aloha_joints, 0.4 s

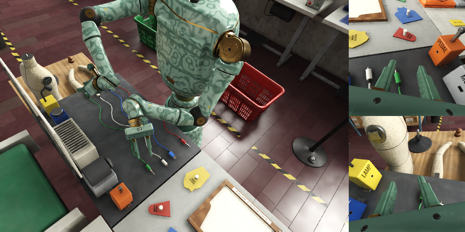R joints 94 19 -127 95 100 -129 18, 505 -264 104, 34 -77 -54, -92 -40 -1, 40. L joints 35 8 -43 91 31 -155 -30, 512 231 101, 36 76 -55, 90 -44 -2, 40. Torso joints 359. Base. Camera 776 573 922, -48 -39 -79, -72 69 9
[0.613, 0.135, -0.749, 1.584, 0.536, -2.697, -0.518, 0.36, 1.645, 0.332, -2.213, 1.658, 1.753, -2.252, 0.322, 0.36, 0.359, 0.000, 0.000, 0.000]

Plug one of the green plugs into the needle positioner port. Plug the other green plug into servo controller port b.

[0.639, -0.077, -0.563, 1.178, 0.310, -2.611, -0.364, 0.36, 1.522, 0.210, -2.215, 1.319, 1.972, -2.234, 0.429, 0.36, 0.360, 0.000, 0.000, 0.000]
